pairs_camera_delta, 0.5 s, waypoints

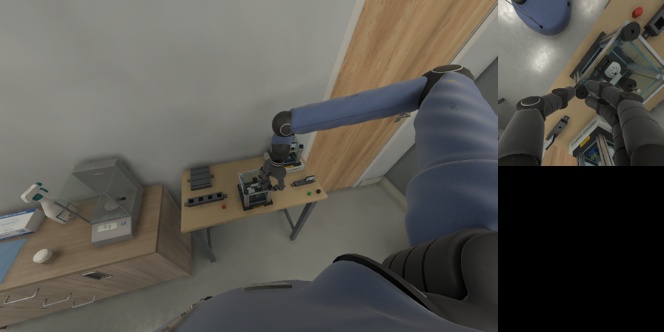R 108 97 840, -4 63 78, -74 -54 40, 17, tips 0 -21 177, 15 18 178, -15 18 178. Base. Head -14 48. Camera 858, 0 -67 -75

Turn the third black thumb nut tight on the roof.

position x=+0 y=-4 z=+1 rotation rx=-0.4 ry=-35.3 rz=-40.3 grip=+12 thumb thumb_x=+0 thumb_y=-6 thumb_z=-1 index index_x=+0 index_y=+7 index_z=+0 middle middle_x=+0 middle_y=+6 middle_z=+0 | base forward=+0 left=+0 turn_left=+0.1 | head pan=+0.1 tilt=+0.0
